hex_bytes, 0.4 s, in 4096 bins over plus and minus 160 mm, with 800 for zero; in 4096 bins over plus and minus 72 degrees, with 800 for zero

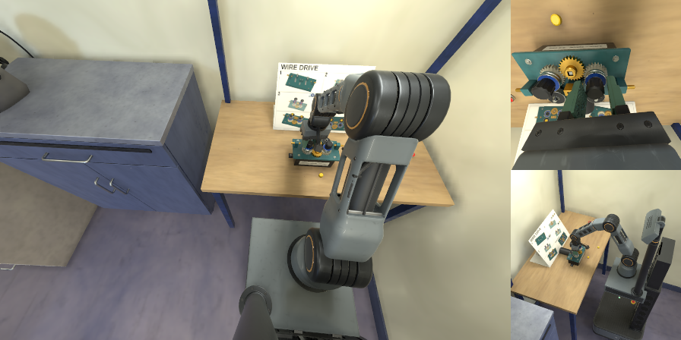R 223 585 474, 0 100 0, -100 0 -8, 35. Base. Head 5 60. Camera 716, 0 86 51, 100 0 0

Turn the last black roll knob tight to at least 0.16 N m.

8007FB7FC7FF7FE609A00800800800800800
